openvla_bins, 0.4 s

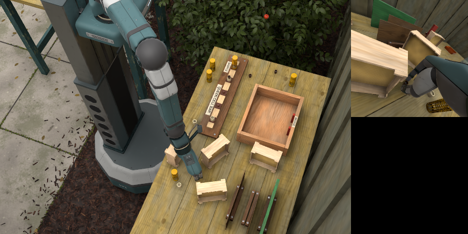R 91 217 1751, 24 42 87, 28 83 -48, 6, tips 15 32 124, 15 62 126, 7 43 74. Camera 1662, -8 -48 -87

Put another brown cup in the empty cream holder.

129 128 129 128 128 128 4 128 131 128 129 125 128 128 128 128
